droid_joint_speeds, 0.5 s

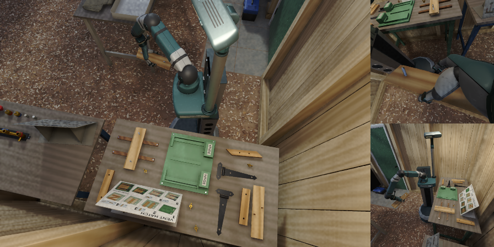R joints 52 58 81 77 -90, 293 -352 972, -76 -1 -65, 41 77 -48, 69, tips 15 3 125, 21 84 126, 4 91 125. Torso joints 769. Base. Camera 82 701 2198, 0 -38 -92, -100 2 -1

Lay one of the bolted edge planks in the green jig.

[0.46, 0.26, -0.17, 0.39, -0.79, 0.43, 0.000, 0.000, 0.000, 0.000, 0.000, 0.000, 0.000, 0.000, 0.000, 0.000, 0.000, 0.000, 0.000]
